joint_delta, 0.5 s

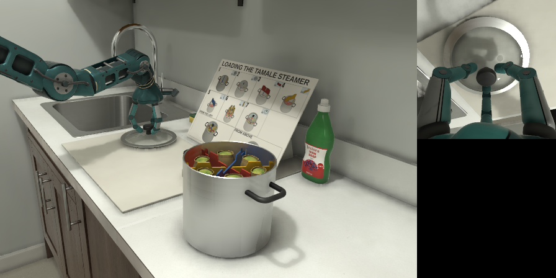R joints 39 50 52 15 -65 156, 576 -361 48, 0 0 -100, -96 28 0, 38, tips 0 -29 152, 23 13 151, -24 14 151. Torso joints 738. Camera -593 -561 449, 94 0 -35, 1 -100 2

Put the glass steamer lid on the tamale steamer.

R501498500501504498498t500502501i499499502m502499502
